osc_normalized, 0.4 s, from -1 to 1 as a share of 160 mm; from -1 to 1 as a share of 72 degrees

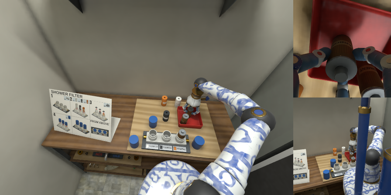R 598 -106 85, 0 1 -100, -96 29 0, 34, tips 0 -27 147, 22 13 146, -20 13 146. Base. Head 4 47. Camera 19 157 821, 68 5 -73, 8 -100 0

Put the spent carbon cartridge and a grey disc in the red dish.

[0.002, 0.000, -0.002, 0.000, 0.000, 0.000, 0.40, 0.000, -0.051, 0.008, 0.045, 0.033, 0.009, -0.048, 0.036, 0.009, 0.000, 0.000, 0.000, 0.000, 0.000]
